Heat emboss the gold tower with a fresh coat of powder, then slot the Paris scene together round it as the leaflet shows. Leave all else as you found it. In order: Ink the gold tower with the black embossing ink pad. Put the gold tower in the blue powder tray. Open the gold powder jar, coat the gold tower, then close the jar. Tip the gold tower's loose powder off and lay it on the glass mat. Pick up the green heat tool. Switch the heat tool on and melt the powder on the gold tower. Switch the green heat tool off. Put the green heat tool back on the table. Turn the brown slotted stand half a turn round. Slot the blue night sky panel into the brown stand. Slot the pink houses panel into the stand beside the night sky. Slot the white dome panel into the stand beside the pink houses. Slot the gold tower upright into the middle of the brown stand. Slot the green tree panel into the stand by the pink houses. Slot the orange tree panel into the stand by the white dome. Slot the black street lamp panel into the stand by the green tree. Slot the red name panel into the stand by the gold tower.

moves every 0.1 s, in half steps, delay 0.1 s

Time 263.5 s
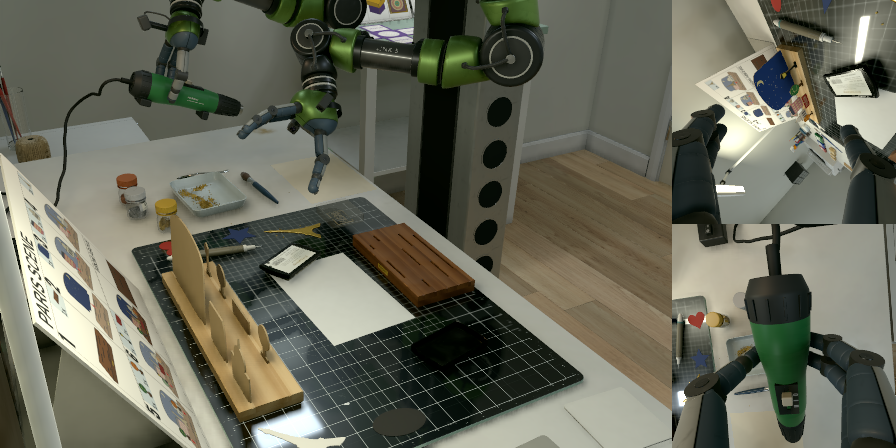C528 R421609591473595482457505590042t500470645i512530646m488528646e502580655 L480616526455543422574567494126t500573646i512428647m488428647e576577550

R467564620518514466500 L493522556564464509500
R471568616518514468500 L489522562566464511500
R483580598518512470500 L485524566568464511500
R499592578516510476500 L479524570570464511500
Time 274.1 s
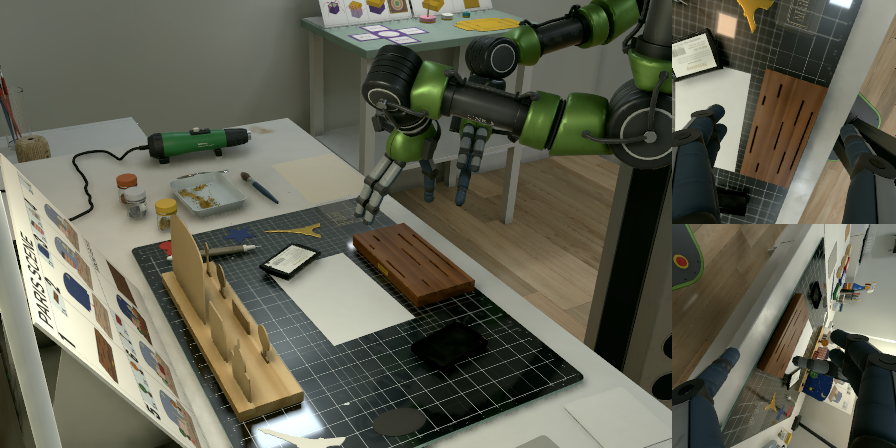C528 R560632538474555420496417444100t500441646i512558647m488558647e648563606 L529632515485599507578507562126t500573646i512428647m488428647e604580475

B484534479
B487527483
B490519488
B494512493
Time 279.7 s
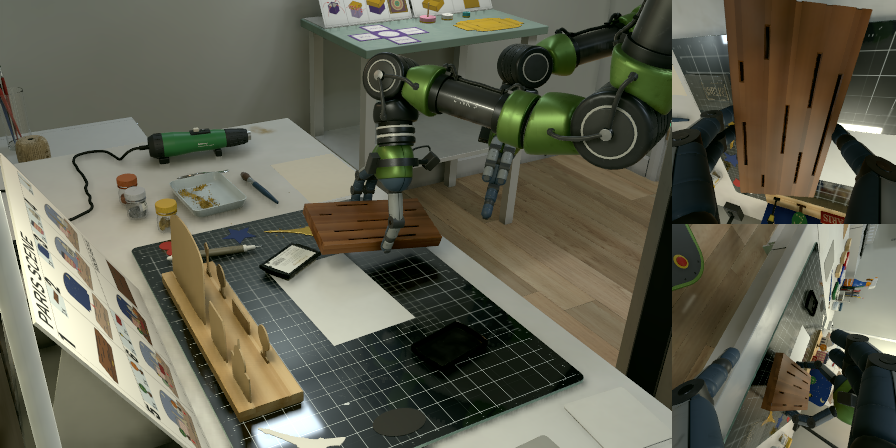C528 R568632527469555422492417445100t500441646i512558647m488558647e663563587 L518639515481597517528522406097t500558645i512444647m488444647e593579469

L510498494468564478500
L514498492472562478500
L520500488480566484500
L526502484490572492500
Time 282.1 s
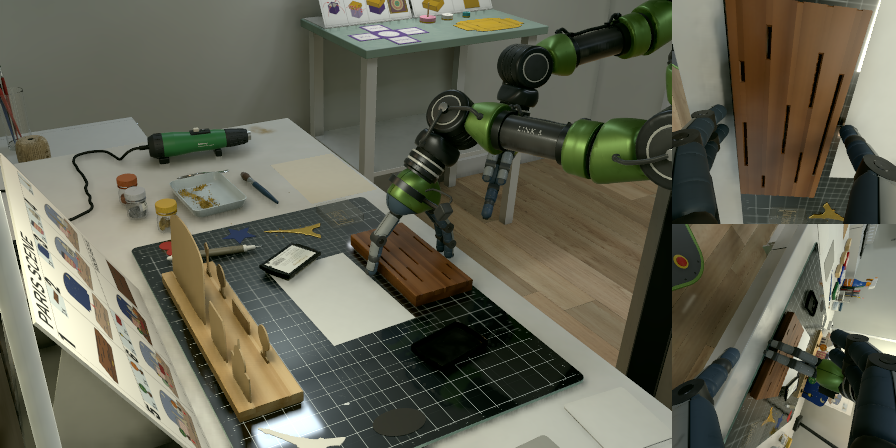C528 R568632527469555422492417445100t500441646i512558647m488558647e663563587 L533651506500600499411499454124t500572645i512430646m488430647e610580456

L498466498
L492446496t500495500i500505500m500504500
L476426490t500487500i500512500m500512500
L458414484t500487500i500512500m500512500
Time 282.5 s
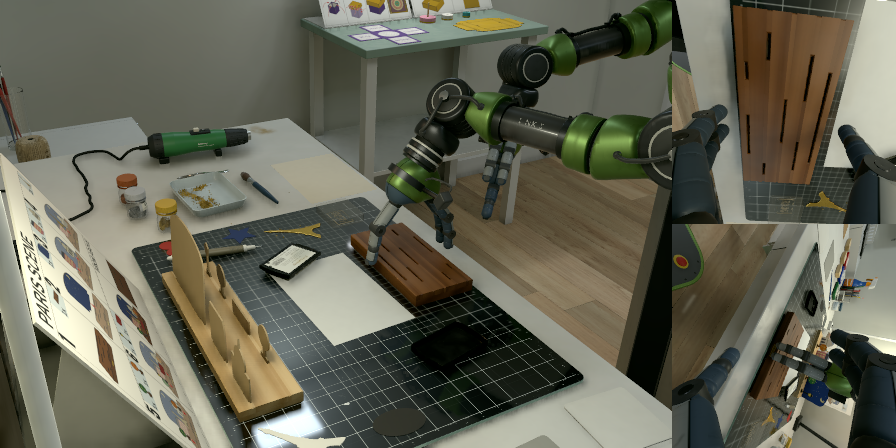C528 R568632527469555422492417445100t500441646i512558647m488558647e663563587 L532644506500600500411499454119t500569645i512433647m488432647e611580456

L430414477t500488500i500512500m500511500
L408424471t500488500i500512500m500511500
L388436469t500487500i500512500m500512500
L378444467500500500500t500487500i500512500m500512500
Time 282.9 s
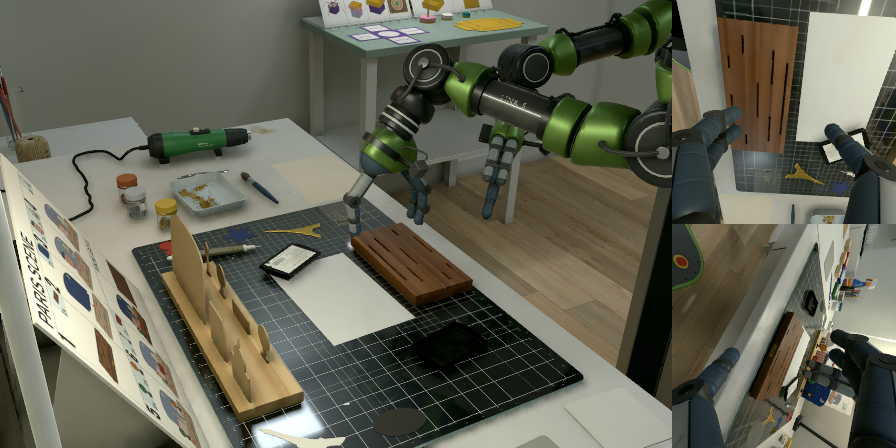C528 R568632527469555422492417445100t500441646i512558647m488558647e663563587 L520631502500600500411500454087t500552645i512448647m488447647e607580459

L374448467t500488500i500512500m500512500
L374450467t500488500i500512500m500512500
L374450467t500488500i500512500m500512500
L374450467t500488500i500512500m500512500
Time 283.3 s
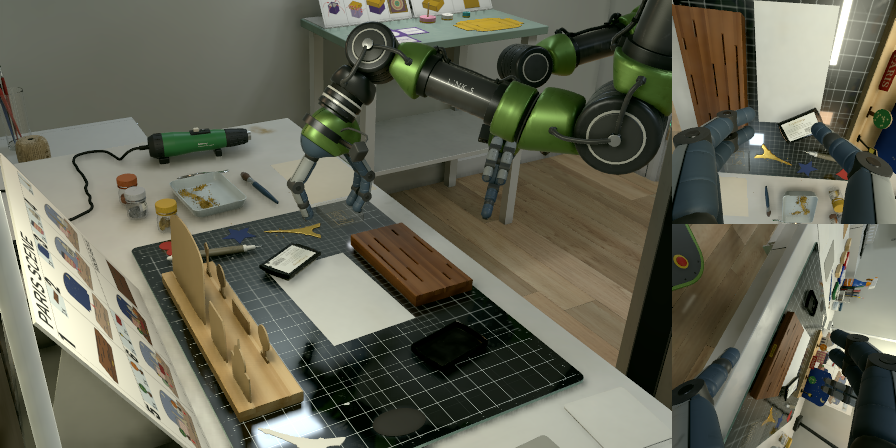C528 R568632527469555422492417445100t500441646i512558647m488558647e663563587 L498622496501600500411500454058t500537645i512462647m488461647e593579466

L376450465t500488500i500512500m500512500
L376452465t500493500i500511500m500512500
L376462459t500495500i500505500m500505500
L380474455t500497500i500504500m500505500
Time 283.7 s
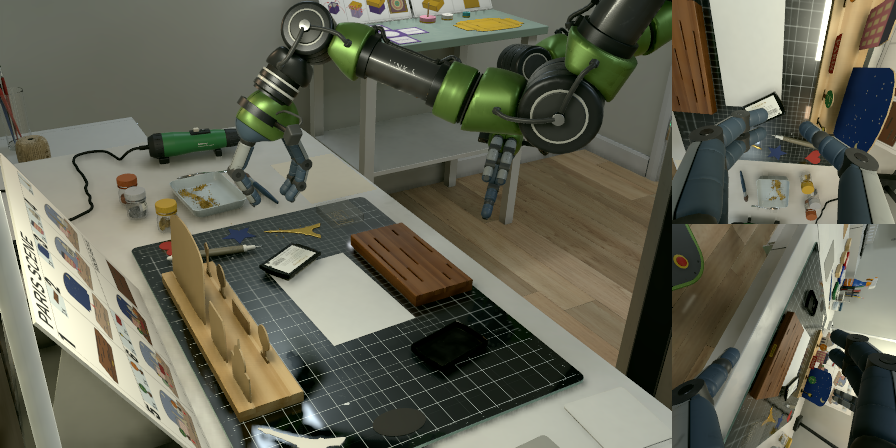C528 R568632527469555422492417445100t500441646i512558647m488558647e663563587 L476614490501600500411500454033t500525645i512476647m488475647e574574471

L394488453t500493499i500505499m500504499
L414496457t500498500i500502500m500503500
L446500471t500494498i500505498m500505498
Lt500502500i500499500m500500501
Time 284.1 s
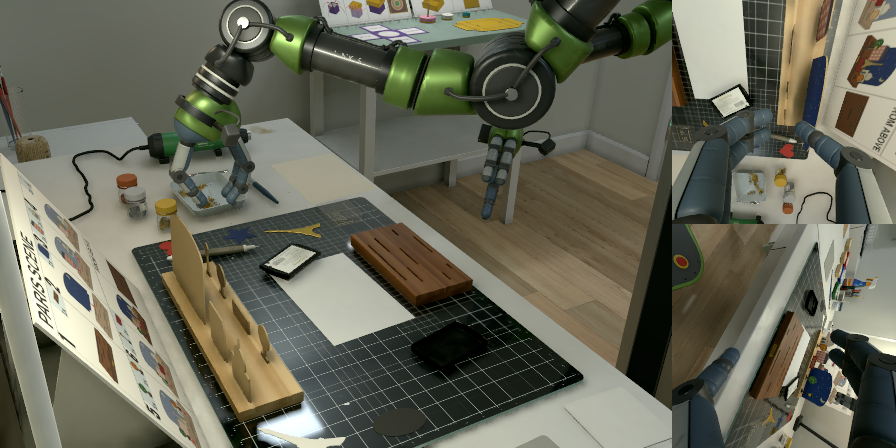C528 R568632527469555422492417445100t500441646i512558647m488558647e663563587 L458612482501600500411501454024t500521645i512479646m488479646e558566471

Lm500499500
Lt500503501i500498501
hold
L498500498
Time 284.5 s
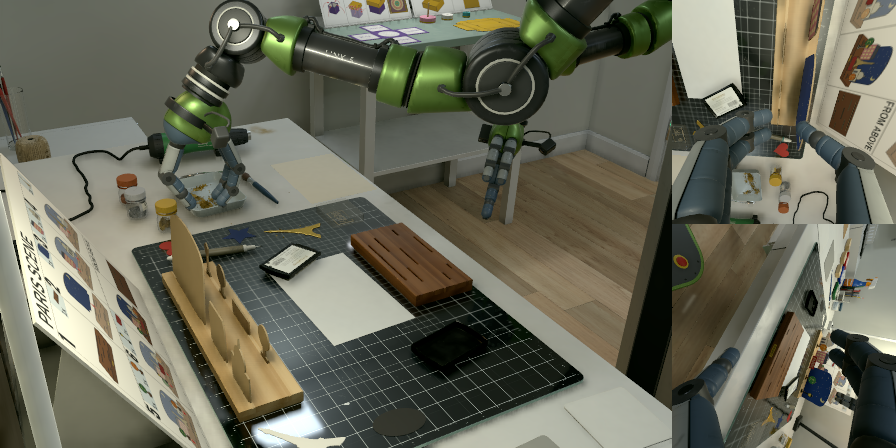C528 R568632527469555422492417445100t500441646i512558647m488558647e663563587 L456612481500600500411500454026t500522645i512479646m488479646e556564471

L482504490
L464512480
L456526476
L458542478t500496500i500504500m500504500
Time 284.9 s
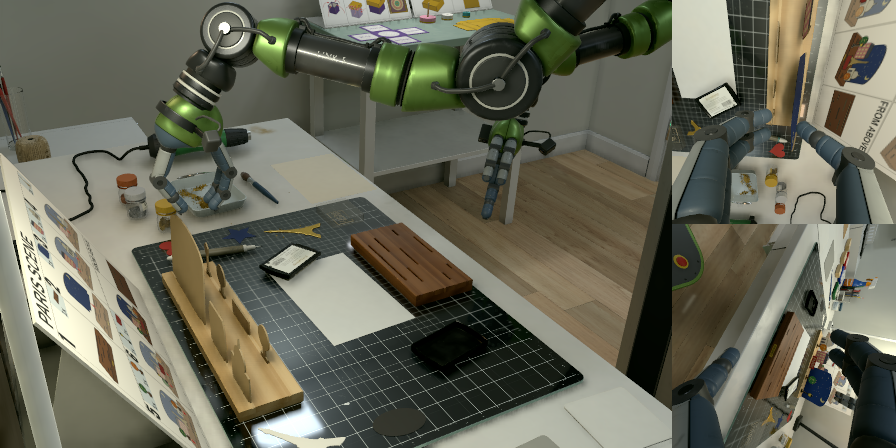C528 R568632527469555422492417445100t500441646i512558647m488558647e663563587 L452613479500600500411500454027t500522645i512479646m488479646e553563470

L474548484i500505500
L488546492t500496500i500505500m500504500
L498532498t500496500i500505500m500504500
L502518500t500496500i500505500m500504500
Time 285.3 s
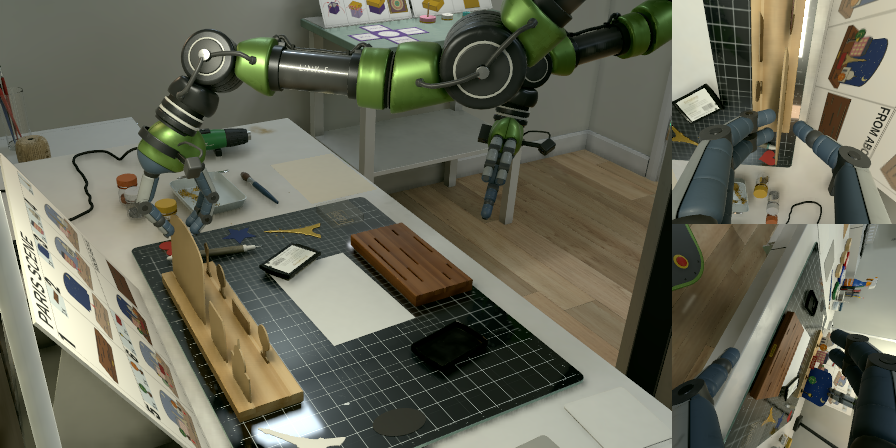C528 R568632527469555422492417445100t500441646i512558647m488558647e663563587 L448621477500600500411500454018t500518645i512483647m488482646e548559470

L502506500t500496500i500505500m500504500
Lt500496500i500505500m500504500
Lt500496500i500505500m500504500
Lt500496500i500505500m500504500
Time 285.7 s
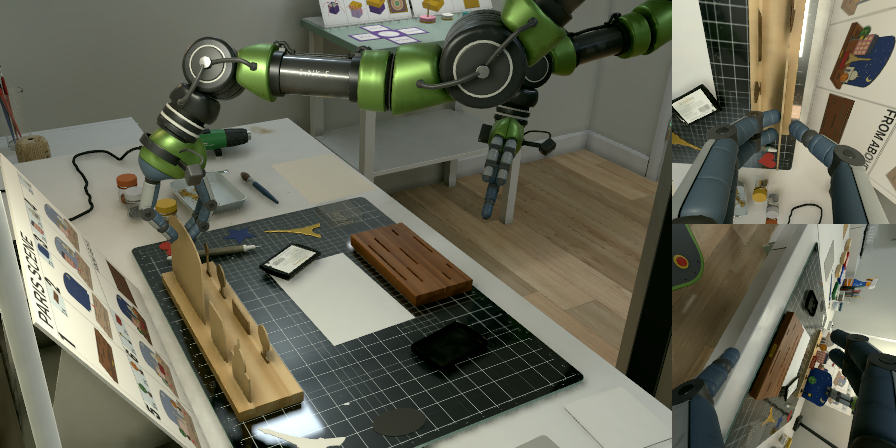C528 R568632527469555422492417445100t500441646i512558647m488558647e663563587 L448623477500600500411500454009t500513645i512489647m488487646e548559470

Lt500496500i500505500m500504500
Lt500496500i500505500m500505500
Lt500496500m500505500
Lt500501500i500501499m500505500
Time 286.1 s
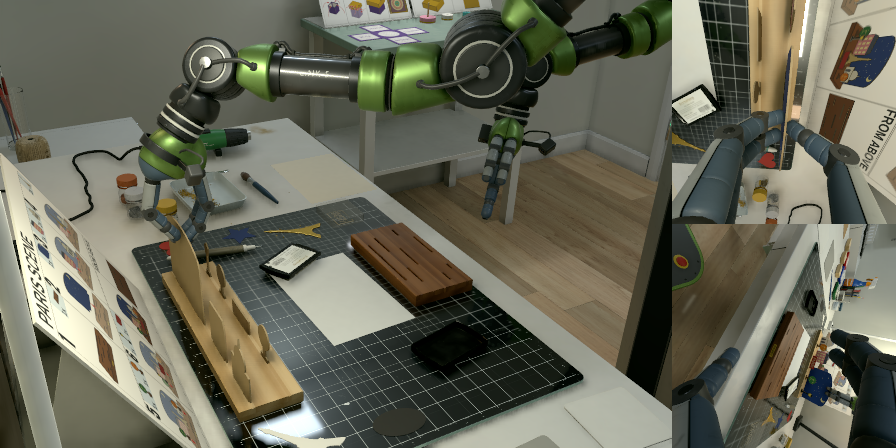C528 R568632527469555422492417445100t500441646i512558647m488558647e663563587 L448623477500600500411500454000t500510646i512493647m488492646e548559470

Lt500498499i500503499m500501500
L502494500t500493497i500506497m500503498
L502480500t500489495i500509497m500505497
L502460500t500489495i500509496m500506497
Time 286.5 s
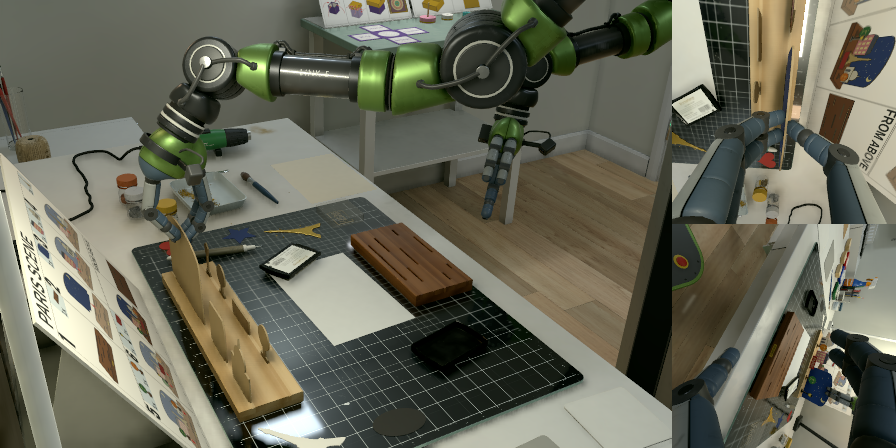C528 R568632527469555422492417445100t500441646i512558647m488558647e663563587 L448623477500600500411500454000t500509645i512494647m488493646e548559470

L506430500i500510496m500507497
L516408504
L542406510500500498500
L572420521502500496500i500509496
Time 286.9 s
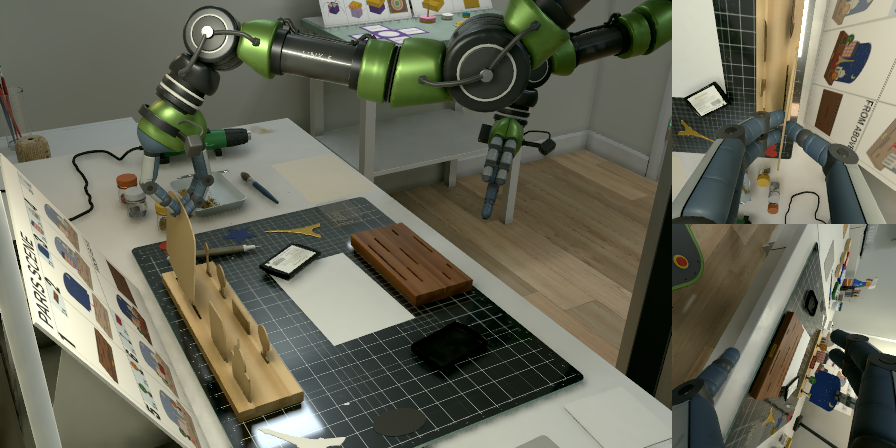C528 R568632527469555422492417445100t500441646i512558647m488558647e663563587 L449611477499600500411499454000t500508645i512494647m488493646e549560470

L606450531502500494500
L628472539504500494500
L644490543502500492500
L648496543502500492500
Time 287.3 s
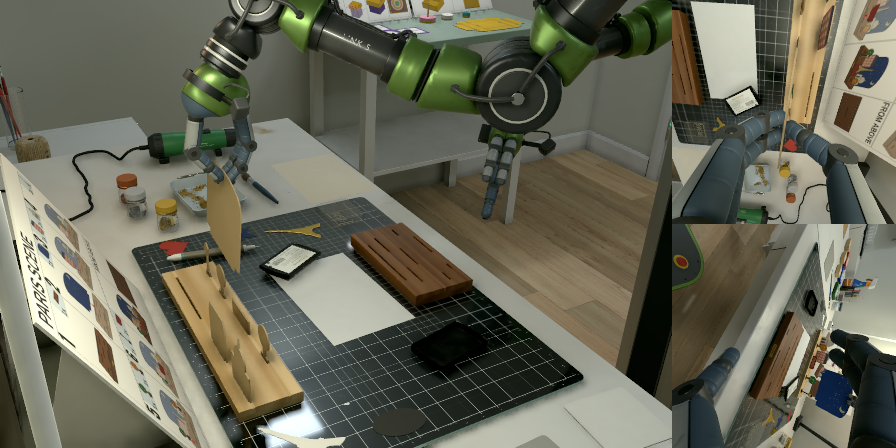C528 R568632527469555422492417445100t500441646i512558647m488558647e663563587 L466602483502600501411502454000t500508645i512494647m488493646e560567470

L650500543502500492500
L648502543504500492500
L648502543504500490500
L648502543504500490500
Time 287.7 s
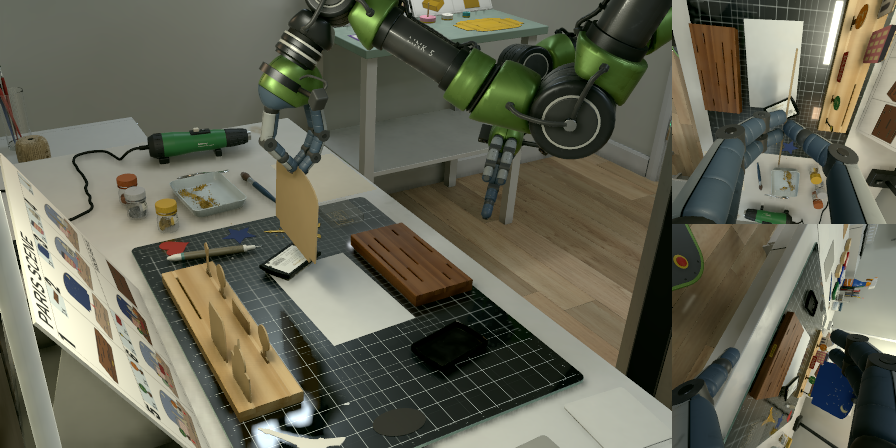C528 R568632527469555422492417445100t500441646i512558647m488558647e663563587 L492602491505600503411506454000t500508645i512494647m488493646e578575469

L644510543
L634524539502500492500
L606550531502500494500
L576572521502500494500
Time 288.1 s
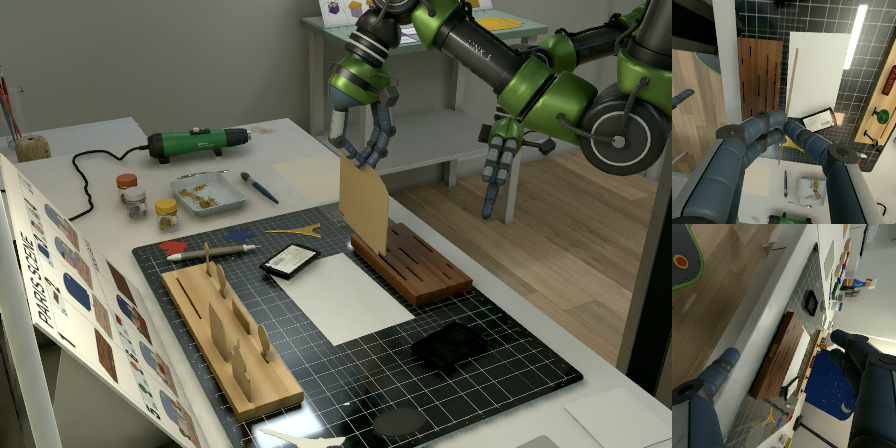C528 R568632527469555422492417445100t500441646i512558647m488558647e663563587 L515604499509600504412510454000t500508645i512494647m488493646e594579466

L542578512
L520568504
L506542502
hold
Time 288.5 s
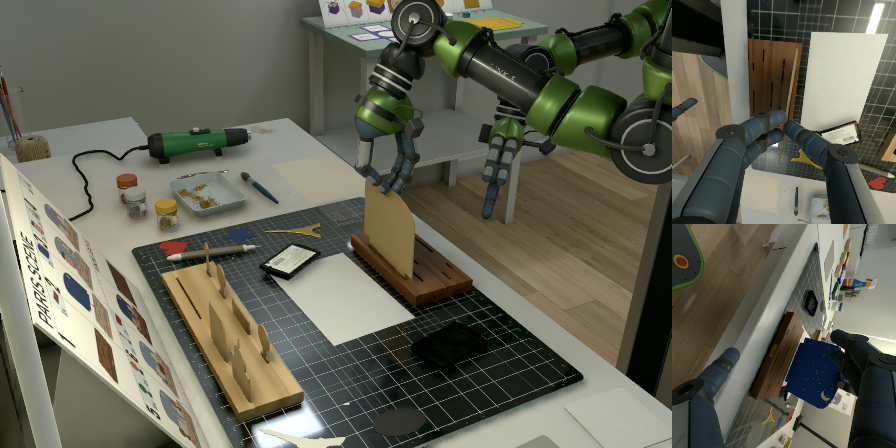C528 R568632527469555422492417445100t500441646i512558647m488558647e663563587 L523616501511599505412512455000t500508645i512494647m488493646e603580462

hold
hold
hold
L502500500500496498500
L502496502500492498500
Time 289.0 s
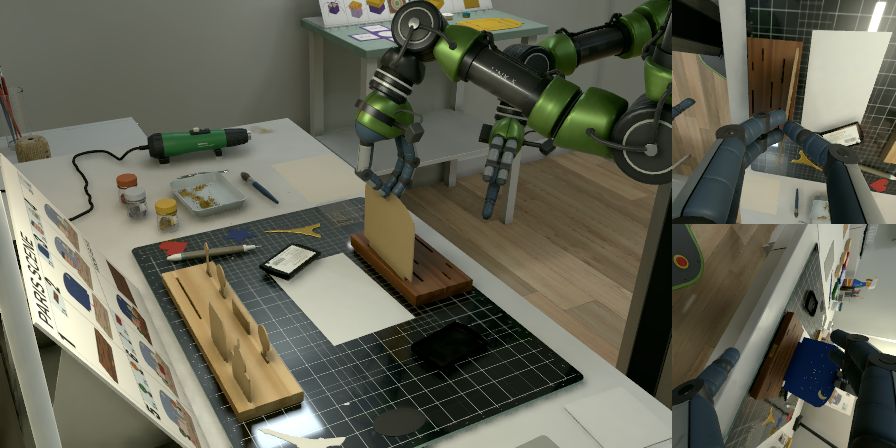C528 R568632527469555422492417445100t500441646i512558647m488558647e663563587 L523617501511599505412512455000t500508644i512494647m488493646e603580462

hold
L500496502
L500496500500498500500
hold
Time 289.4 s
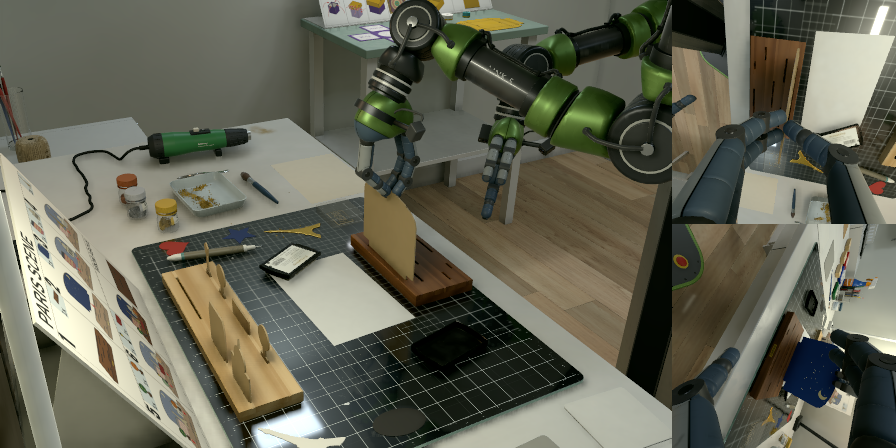C528 R568632527469555422492417445100t500441646i512558647m488558647e663563587 L523617501512599506413513451000t500508645i512494647m488493646e602580462

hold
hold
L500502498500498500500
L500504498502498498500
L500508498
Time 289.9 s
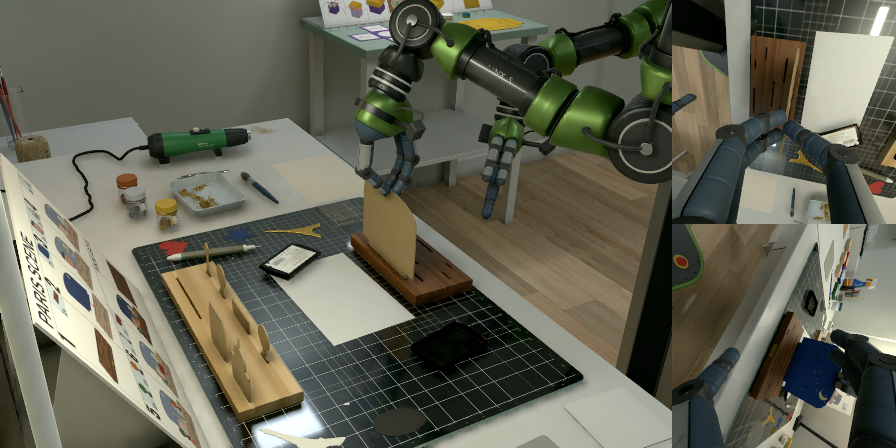C528 R568632527469555422492417445100t500441646i512558647m488558647e663563587 L523617501511599506414513451000t500508645i512494647m488493646e602580462

L500510498
L502512500t500492497m500508496
L502510500
L502506500
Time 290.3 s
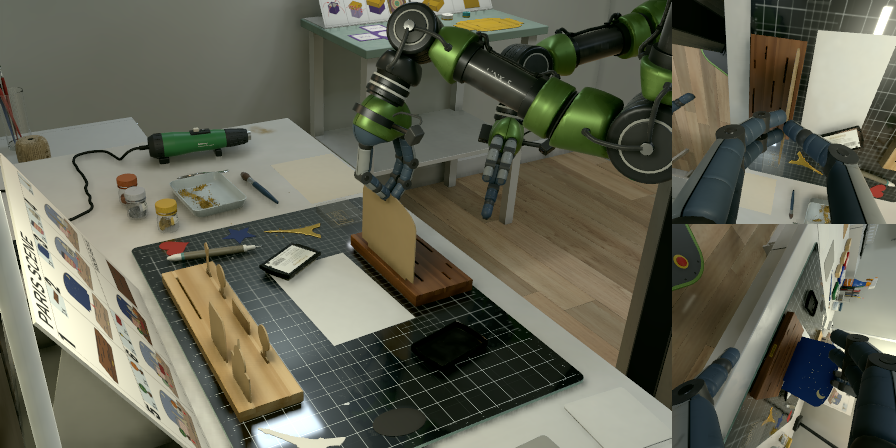C528 R568632527469555422492417445100t500441646i512558647m488558647e663563587 L523618501512599507414514450000t500508645i512494647m488493646e602580462

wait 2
Lt500493497i500507497m500506497
Lt500498499i500502499m500502499
Lt500501500i500499500m500499500
Lt500502500i500498500m500498500
Lt500503500i500497500m500497500
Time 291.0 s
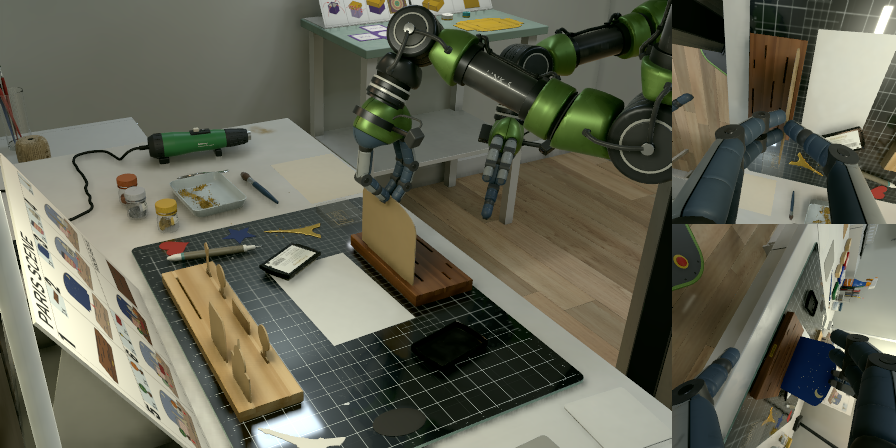C528 R568632527469555422492417445100t500441646i512558647m488558647e663563587 L523619501512599507414514450000t500509645i512493647m488492646e602580462

Lt500504500i500496500m500496500
Lt500507500i500492500m500494500
hold
Lm500496500
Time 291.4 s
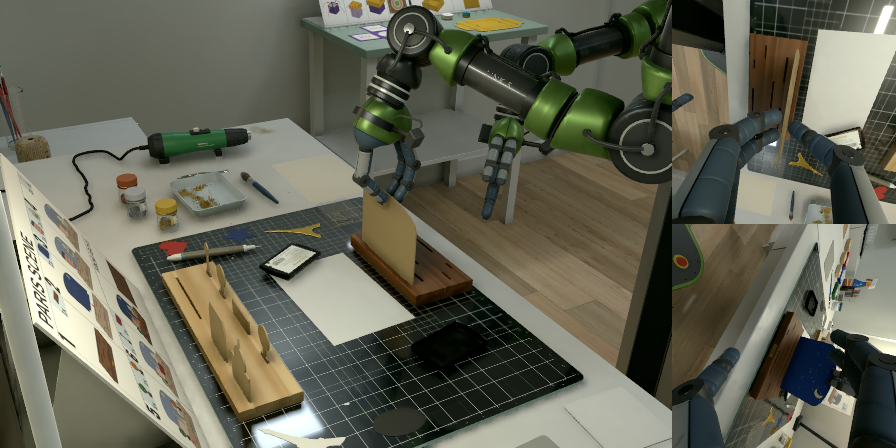C528 R568632527469555422492417445100t500441646i512558647m488558647e663563587 L523619501512599507414514450010t500515645i512488647m488487646e602580462

hold
hold
L500498498
L500494498
L498484496
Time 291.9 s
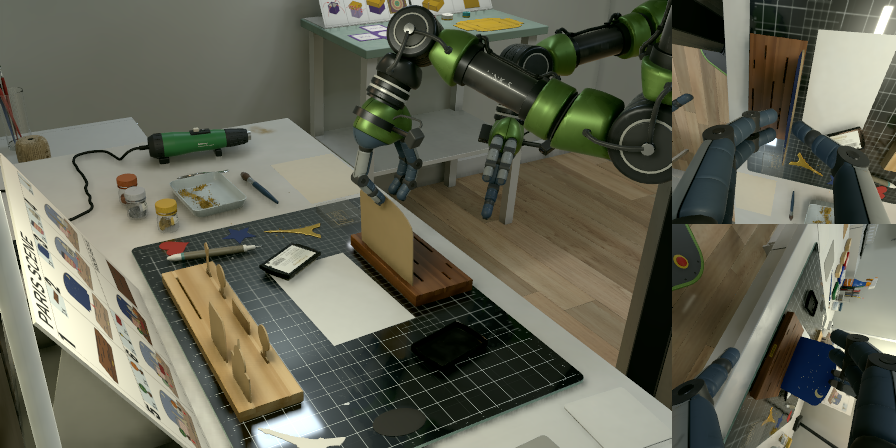C528 R568632527469555422492417445100t500441646i512558647m488558647e663563587 L523619501512599507414514450016t500517645i512484647m488484646e602580462

L492472490500498500500t500503500i500497499m500497500
L474466476500496500500
L456468460500488500500i500497500
L443482443502470502500
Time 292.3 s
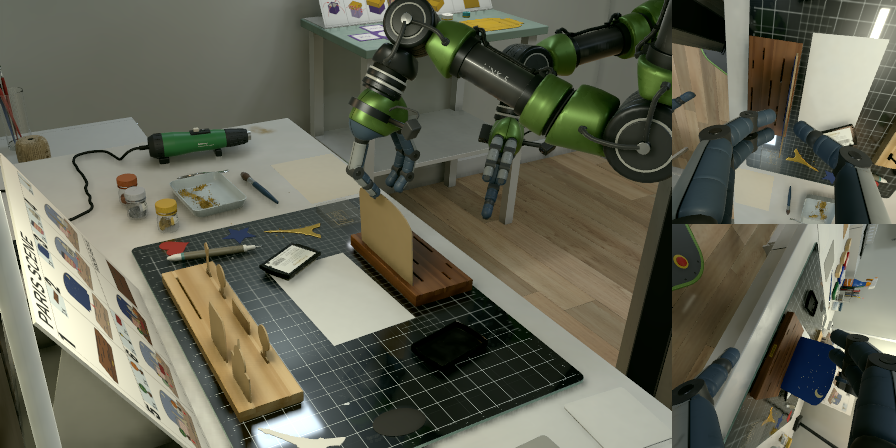C528 R568632527469555422492417445100t500441646i512558647m488558647e663563587 L520615499512599507415514449020t500520645i512482646m488482646e601580463

L437496437504450502500
L441506439506430504500
L447508445506416504500
L452510450506408504500
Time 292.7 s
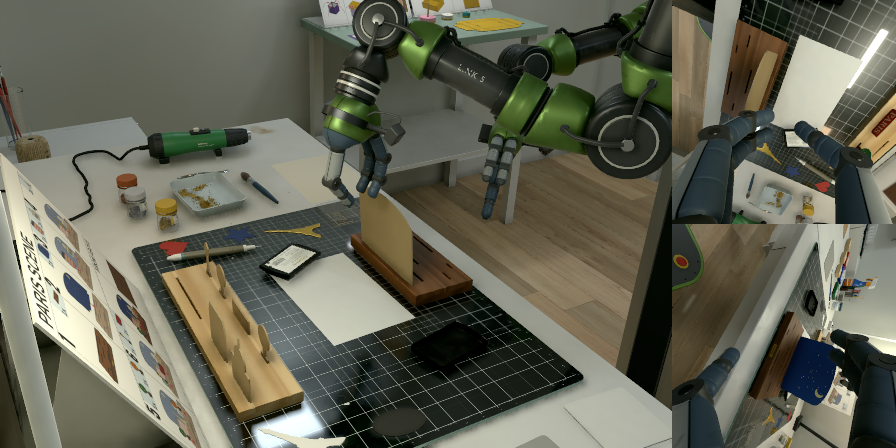C528 R568632527469555422492417445100t500441646i512558647m488558647e663563587 L510614489508599513434515426022t500520645i512481647m488481646e595579464

L454510452506406506500
L454510452506406506500
L454510450508406506500
L452510450510406510500
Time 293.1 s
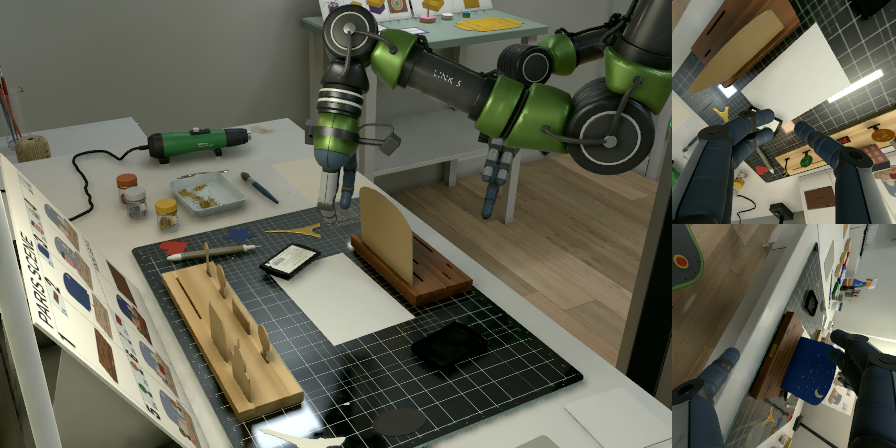C528 R568632527469555422492417445100t500441646i512558647m488558647e663563587 L501616481496598519484518403022t500520645i512481647m488481646e588578465

L452512450512408516500
L452510452514410524500
L454512452516410528500
L456510452518410526500
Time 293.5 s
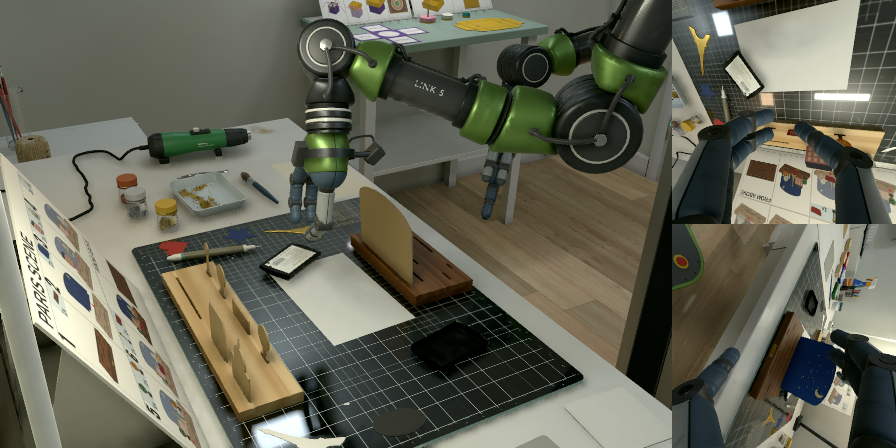C528 R568632527469555422492417445100t500441646i512558647m488558647e663563587 L492618472475595518534526410022t500520645i512481647m488481646e583577463

L458512454520410522500
L456510456522408516500
L456510456524408512500
L454508456526408508500
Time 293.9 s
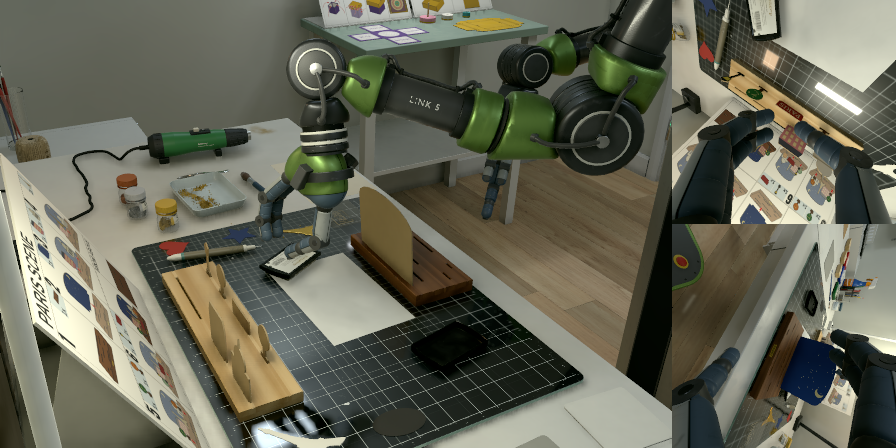C528 R568632527469555422492417445100t500441646i512558647m488558647e663563587 L484620464456589510571542444022t500520645i512481647m488481646e582577461

L456508458524408506500
L456508460524408500500
L456510458522408494500
L452514456520412486500
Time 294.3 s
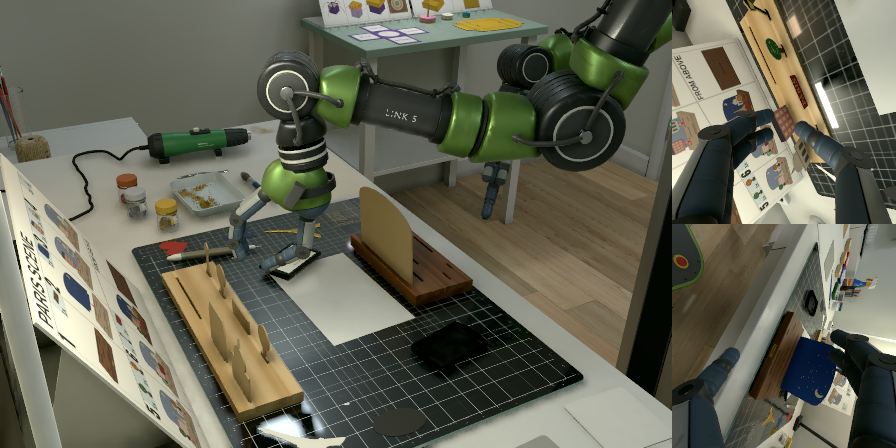C528 R568632527469555422492417445100t500441646i512558647m488558647e663563587 L476622456451587497587549496022t500520645i512481647m488481646e575574459

L450518456516422480500
L450524456510440476500
L454528458506460478500
L470520470504480486500
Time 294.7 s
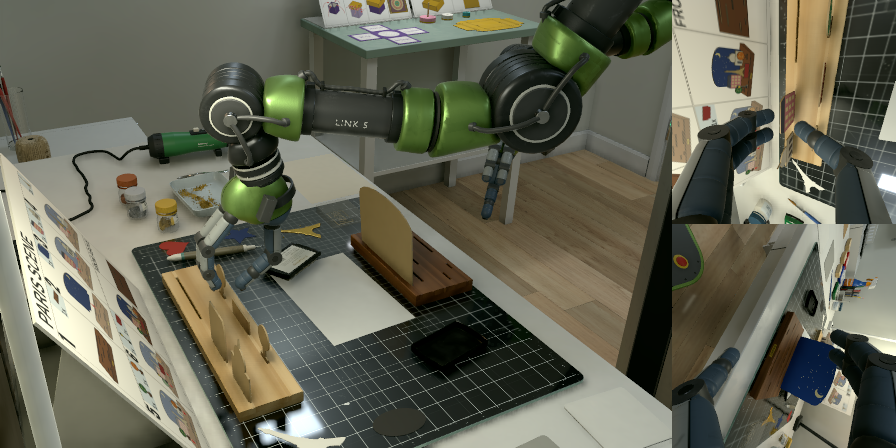C528 R568632527469555422492417445100t500441646i512558647m488558647e663563587 L467626448466593486585537538022t500520645i512481647m488481646e560567456

hold
L500500496
L504498500500500500500
hold
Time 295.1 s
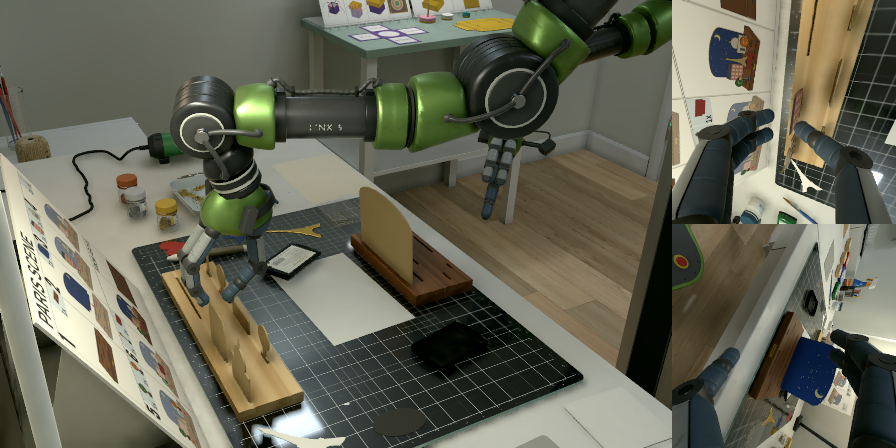C528 R568632527469555422492417445100t500441646i512558647m488558647e663563587 L464628446471595485584532544022t500520645i512481647m488481646e552562454

hold
hold
hold
L500516500
